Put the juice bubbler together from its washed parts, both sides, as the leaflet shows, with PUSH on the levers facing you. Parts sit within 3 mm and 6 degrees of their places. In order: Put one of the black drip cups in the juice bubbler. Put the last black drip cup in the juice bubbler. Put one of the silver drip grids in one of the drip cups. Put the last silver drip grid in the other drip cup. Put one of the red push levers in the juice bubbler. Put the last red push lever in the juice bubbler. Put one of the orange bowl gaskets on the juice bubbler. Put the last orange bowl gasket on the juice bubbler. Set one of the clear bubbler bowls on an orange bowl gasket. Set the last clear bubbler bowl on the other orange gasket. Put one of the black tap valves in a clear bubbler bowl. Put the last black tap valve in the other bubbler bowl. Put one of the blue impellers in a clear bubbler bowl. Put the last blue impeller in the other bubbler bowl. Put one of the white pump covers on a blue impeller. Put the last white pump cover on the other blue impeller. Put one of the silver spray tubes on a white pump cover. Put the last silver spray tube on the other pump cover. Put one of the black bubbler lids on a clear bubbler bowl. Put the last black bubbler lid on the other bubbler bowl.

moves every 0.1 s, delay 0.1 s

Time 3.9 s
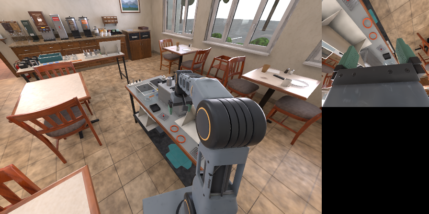C539 R525609375500600499402500478094e532542292 E487539

hold
hold
hold
B500500501
B500500509
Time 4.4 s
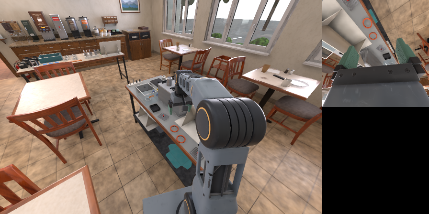C539 R525608375500600499402500478094e532542292 E487539

B499500526
B499500545
R499499499 B499500557
R499500500 B499500559
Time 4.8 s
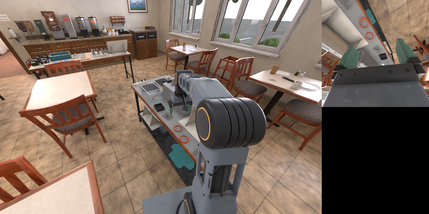C539 R525608375500600499402500478094e531542292 E487539

R499500500 B499500553
B499500540
B499500521
R501500500
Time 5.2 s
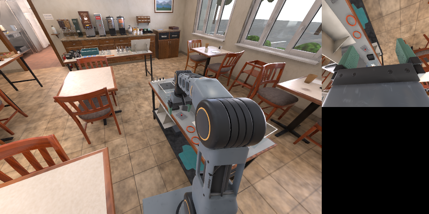C539 R525608375500600499402500478094e532542292 E487539

R502500501
hold
hold
hold
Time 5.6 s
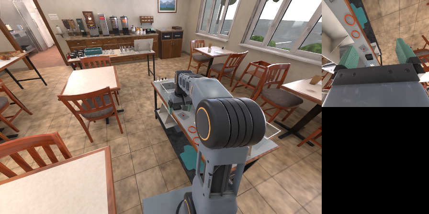C539 R525608375500600499402500478094e532542292 E487539

hold
B504500502
B513500506
B525500513
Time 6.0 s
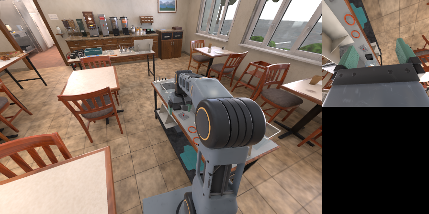C539 R525608375500600499402500478094e532542293 E487539

B537501519
B548501524
B556501526
B561501528
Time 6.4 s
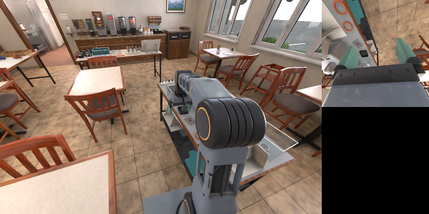C539 R525608375500600499402500478094e532542292 E487539

B564502530
R499500500 B562502530
B560502528
B553501523
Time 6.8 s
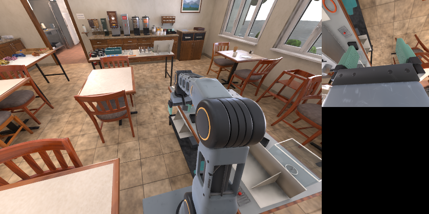C539 R525608375500600499402500478094e532542292 E487539

B545501519
B534501515
R501499499 B522500511
hold
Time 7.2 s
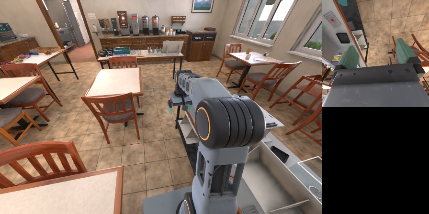C539 R525608375500600499402500478094e532542292 E487539

hold
hold
hold
hold
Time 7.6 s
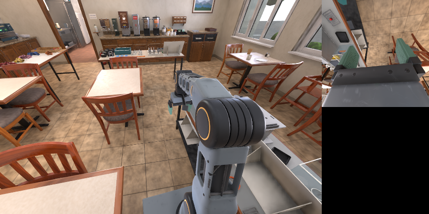C539 R525608375500600499402500478094e532542292 E487539

hold
E498500
E485501
E459502
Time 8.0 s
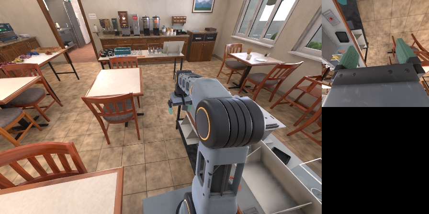C539 R521608376500600499403500475094e530542293 E485540

E426504
E394505
E370507
E355507
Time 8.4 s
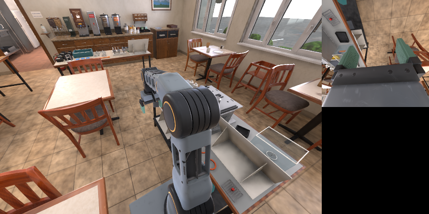C540 R455608371500600499424500435094e499541301 E459541

E351507
E359507
E378506
E406505
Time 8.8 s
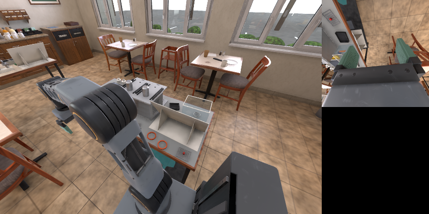C542 R390607328501600499468500405094e464541291 E429542

E441503
hold
hold
hold
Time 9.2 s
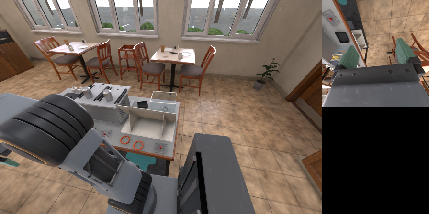C542 R372607304501600500488500401094e452541282 E417543

hold
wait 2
R498502508500505501500
R495507517501512503500
R492521527502519505500
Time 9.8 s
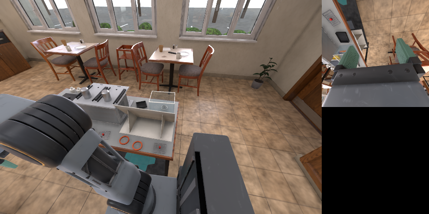C542 R371608307499600500480500402094e451541283 E417543

R490534535502525507500
R488540543504530508500
R488539547505532508500
R489539549507532508500
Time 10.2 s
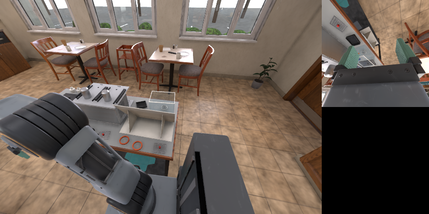C542 R367622322491599507446501416094e444544289 E417543

R490538551508532508500
R491538551509531507500
R492538550510530506500
R494539550510529505500
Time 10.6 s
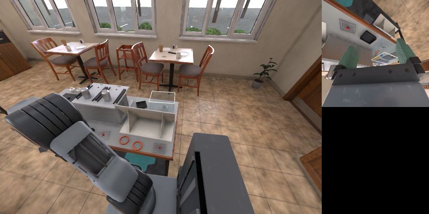C542 R363639344488597523414502449094e434552298 E417543

R496540550511529504500
R498541548512528503500
R500543546513526502460
R502545544514525501460
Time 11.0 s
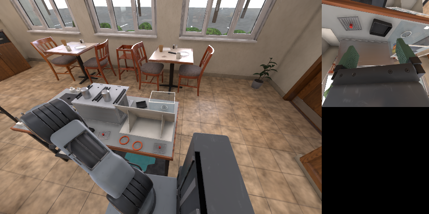C542 R362656365498591542401502490094e423567309 E417543

R505546542515524500460
R506544536514521499460
R505541528512518498460
R503533517509511498460
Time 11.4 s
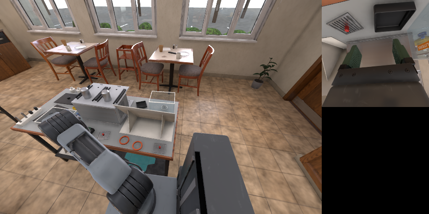C542 R364678382518580557404502527065e413588316 E417543

R502525508505505499460
R501513503502502500468
hold
hold
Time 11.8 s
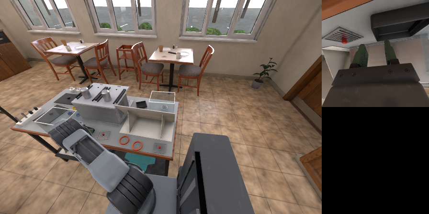C542 R365684385521577560405502532029e412596318 E417543

hold
hold
hold
R498505499501499500500
R497511499
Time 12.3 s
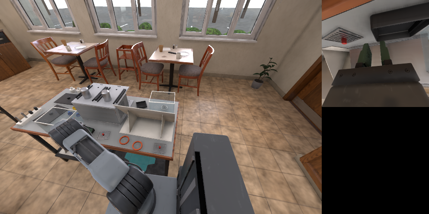C542 R364685385521577560405501531024e411596318 E417543

R498513499
R500511500
R500506500
hold
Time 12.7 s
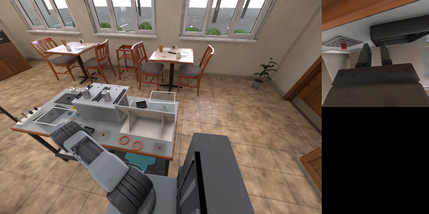C542 R364689384521577561405501531024e410600318 E417543

R500500500
R500500500500500500476
hold
hold
hold
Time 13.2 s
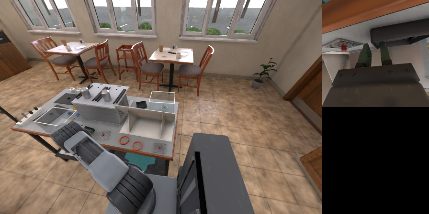C542 R364690384521577561405501531017e410600318 E417543

hold
hold
hold
hold
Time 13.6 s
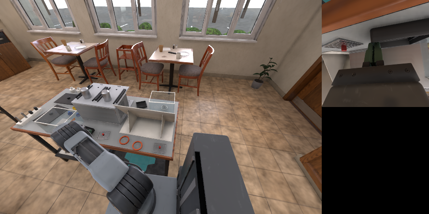C542 R364690384521577561405501531002e410600318 E417543

R500499500
R500494500
R500489500
R500488499
R500490500
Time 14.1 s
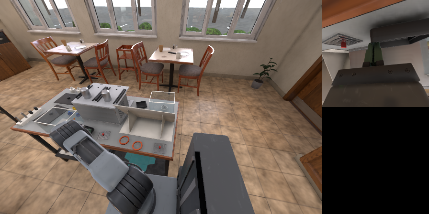C542 R364686384521577561405501531002e411597318 E417543

R500494500
hold
hold
hold
R505493494498500501500
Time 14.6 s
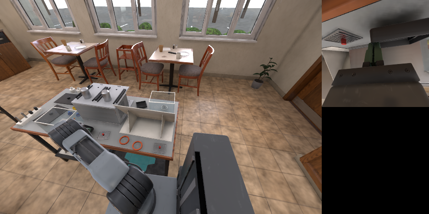C542 R364685384521577561405501531002e411596317 E417543

R512486487495500502500
R522484478491500503500
R530488471487500504500
R533489467486501504500
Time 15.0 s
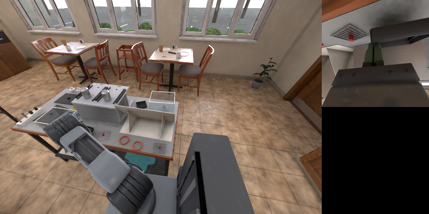C542 R371680377518583553405501530002e417580315 E417543

R534489465486501504500
R534490465486500504500
R534490466487500504500
R534491466488501504500
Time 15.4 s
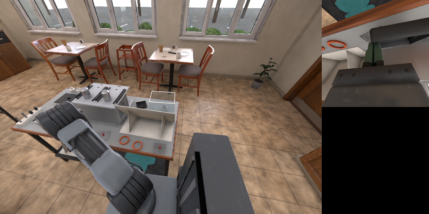C542 R385675362512593536405501530002e427564311 E417543

R533492467489501503500
R527494473491500502500
R520496480493500502500
R511498489496500501500
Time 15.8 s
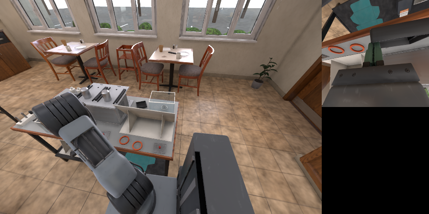C542 R398672350508597522405501531002e435555307 E417543

hold
hold
hold
hold
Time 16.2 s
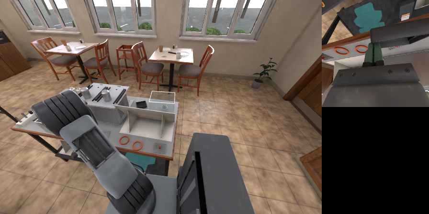C542 R400672348507598520405501531002e436555307 E417543

B498500502
B493500506
B488500511
B483500515
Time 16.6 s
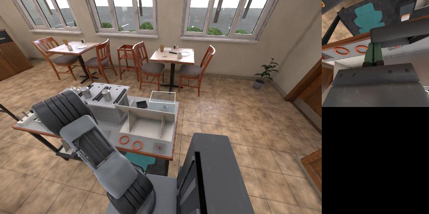C542 R399672348507598520405501531002e435555307 E417543

B478500519
B472499524
R500499499 B468499528
B463499531
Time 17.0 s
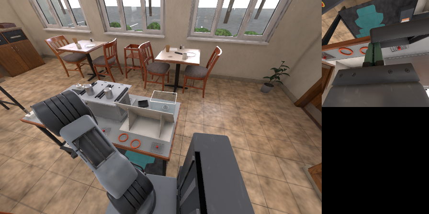C542 R399672348507598520405501531002e435555308 E417543

B459499535
B455499541
B451498546
B447498550
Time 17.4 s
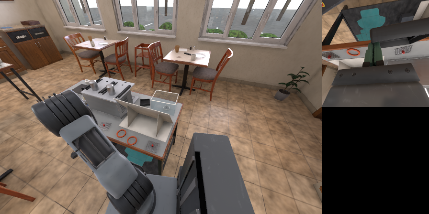C542 R399672348507598520405501531002e434555308 E417543

B443497553
B441497555
B437497558
B435496560
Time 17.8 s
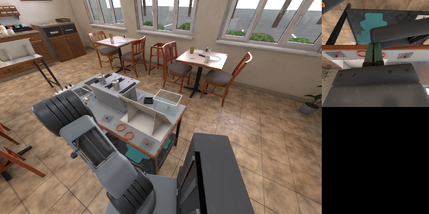C542 R399672348507598520405501531002e436555307 E417543

B432496563
R500500499 B430496564
B429496564
B428495568
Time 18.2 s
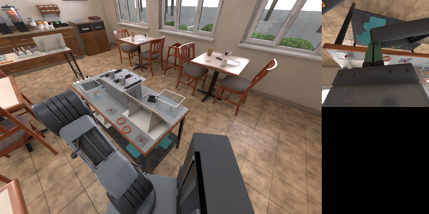C542 R399672347507598520405501531002e436555307 E417543

B427495569
B426495568
B425495568
B425495569
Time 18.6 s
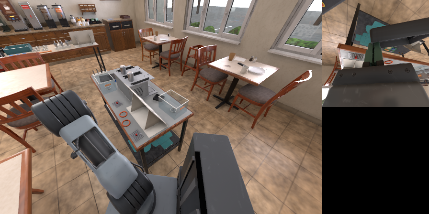C542 R399671348507598520405501531002e433555309 E417543

B426495568
B426495567
B427495566
B429495565
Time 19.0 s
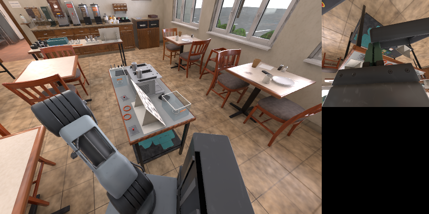C542 R399671348507598520405501531002e433555309 E417543

B431495563
B433495561
B436496558
B439496554
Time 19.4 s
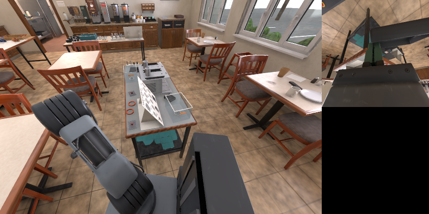C542 R399671347507598520405501531002e436555307 E417543

B441496551
B444497548
B449497543
R499500501 B452498540
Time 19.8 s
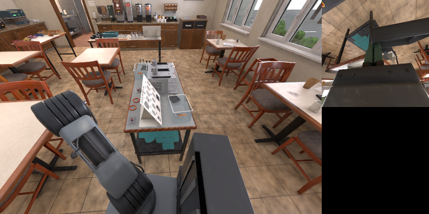C542 R399672347507598520405501531002e436555307 E417543

B456498536
R500500501 B460498532
B465499529
B470499523
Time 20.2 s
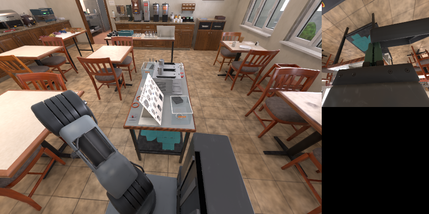C542 R399671348507598520405501531002e436555307 E417543

B475499519
B480499515
R500500501 B484500510
B489500507
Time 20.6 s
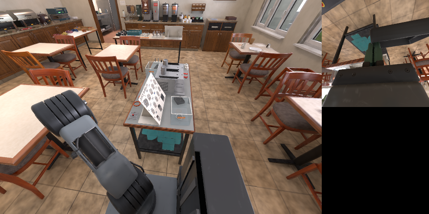C542 R399671348507598520405501531002e435555307 E417543

R500500500 B494500505
hold
hold
hold
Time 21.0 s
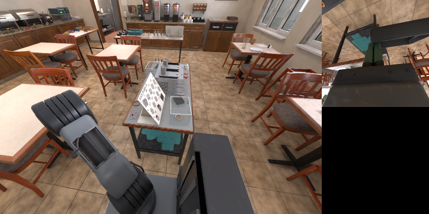C542 R400672348507598520405501531002e436555307 E417543

hold
B500500500
B497500502
B493500507
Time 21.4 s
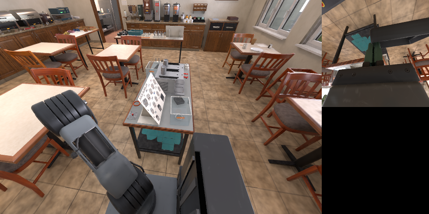C542 R400672348507598520405501531002e436555307 E417543

B487500513
B482500517
B477500521
B472500526
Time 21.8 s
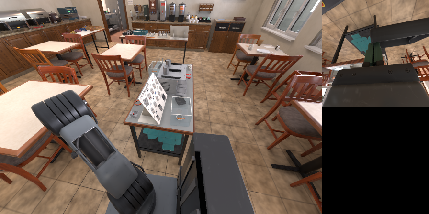C542 R400672348507598520405501531002e436555307 E417543

B466499531
R500499499 B462499536
B458499541
B453498546
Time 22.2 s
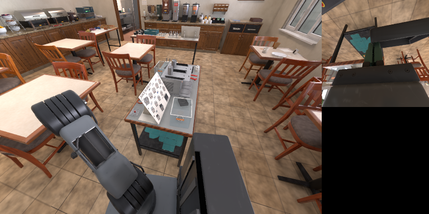C542 R399671348507598520405501531002e436555307 E417543

B449498552
B445498555
R500500500 B442497558
B438497563
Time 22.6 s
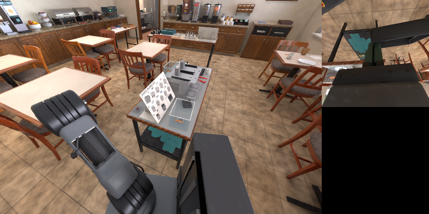C542 R399671347507598520405501531002e436555307 E417543

B435496566
B433496568
R500500500 B431495570
B429495571
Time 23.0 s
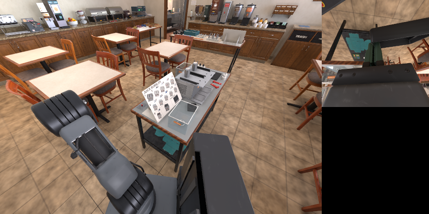C542 R399672347507598520405501531002e436555307 E417543

B428495572
B427495573
B426495574
B425494575
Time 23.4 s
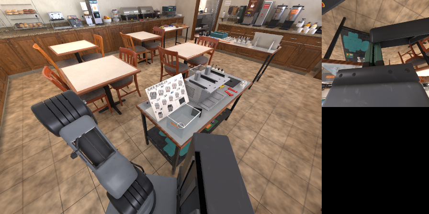C542 R399672347507598520405501531002e433555309 E417543

B426494575
B427494573
B427495570
B428495570
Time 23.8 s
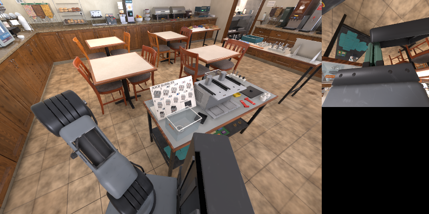C542 R399672347507598520405501531002e433555309 E417543

B430495570
B432495568
B434495564
B437496561
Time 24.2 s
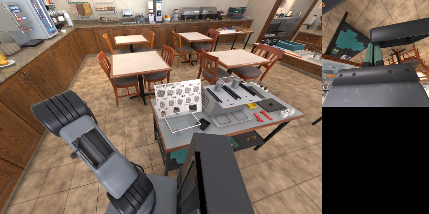C542 R399671347507598520405501531002e436555307 E417543

B441496557
B444496554
B447497550
B451497544
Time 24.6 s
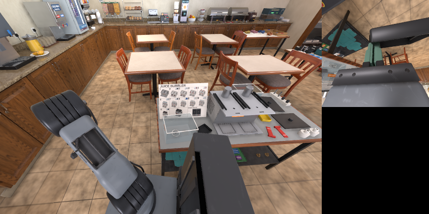C542 R399671347507598520405501531002e436555307 E417543

R500500501 B456498540
B460498536
B464499531
B469499527
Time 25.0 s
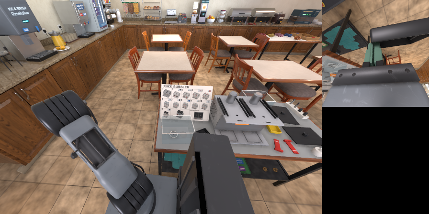C542 R399671348507598520405501531002e436555307 E417543

B475499521
B480499517
R500500501 B485500511
B490500507
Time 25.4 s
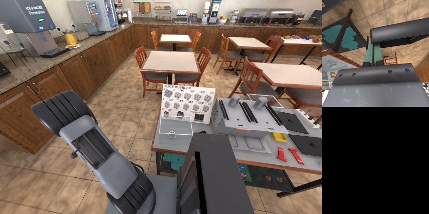C542 R399671348507598520405501531002e435555307 E417543

B495500504
hold
hold
B500500500
